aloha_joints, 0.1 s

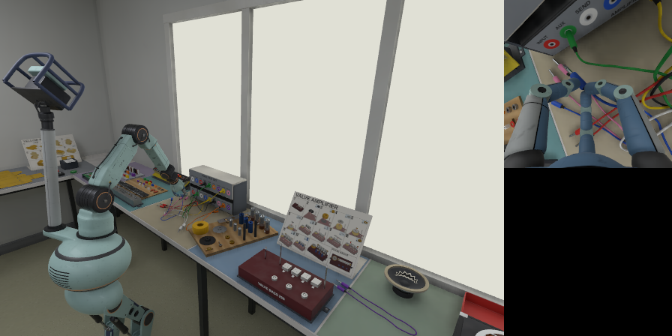R joints 3 35 106 -99 1 -97, 606 -42 80, 54 -5 -84, -83 -23 -51, 10, tips 0 -22 147, 7 -1 140, -9 1 143. Torso joints 284. Base. Camera -872 -1080 857, 89 33 -31, 35 -94 2
[0.058, 0.604, 1.844, -1.721, 0.017, -1.701, 0.07, 0.000, -0.022, 0.147, 0.007, -0.001, 0.140, -0.009, 0.001, 0.143, 0.284, 0.000, 0.000, 0.000]

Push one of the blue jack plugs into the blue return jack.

[0.051, 0.647, 1.836, -1.839, 0.242, -1.419, 0.04, 0.000, -0.022, 0.147, -0.006, -0.001, 0.134, 0.005, -0.001, 0.136, 0.284, 0.000, 0.000, 0.000]
